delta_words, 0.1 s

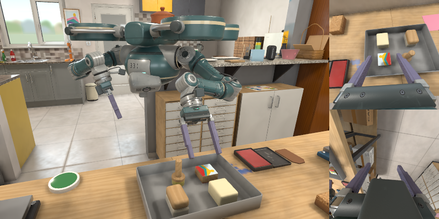R -192 278 768, 33 94 -7, -31 17 94, 80. L 115 298 499, 19 75 -64, -96 0 -28, 74. Camera 379, 0 32 95, 100 0 0

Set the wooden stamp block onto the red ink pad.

R right 0 L right 4 down 4 near 6 cw 1
